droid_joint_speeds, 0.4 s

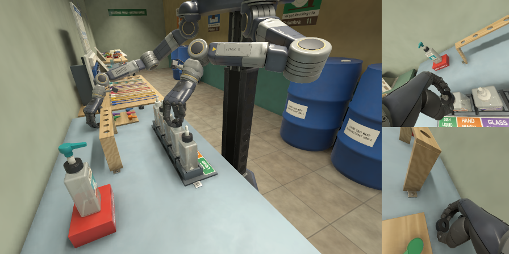R joints 43 58 -74 41 85 -47 -47, 638 -323 817, 0 1 -100, 86 51 0, 29, tips 15 23 124, 24 67 126, 6 68 125, -10 40 66, -21 39 60. L joints 57 69 -98 116 33 -79 71, 467 189 957, 0 0 -100, -99 -14 0, 26, tips 16 -25 125, 24 -65 126, 6 -67 125, -10 -43 56, -21 -42 51. Torso joints 631. Base. Camera 759 663 1222, -53 -71 -46, -79 62 -5

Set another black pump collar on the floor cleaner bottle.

[0.00, 0.00, 0.00, 0.00, 0.00, 0.00, 0.00, 0.87, 0.002, 0.034, -0.007, -0.002, -0.010, -0.002, 0.000, 0.000, -0.002, 0.000, 0.000, -0.008, 0.001, 0.000, -0.005, 0.35, 0.43, -0.19, -0.20, 1.07, 1.24, -1.78, 0.89, 0.000, 0.000, 0.000, 0.000, 0.000, 0.000, 0.000, 0.000, 0.000, 0.000, 0.000, 0.000, 0.000, 0.000, 0.000, -0.001, 0.000, 0.000, 0.000]
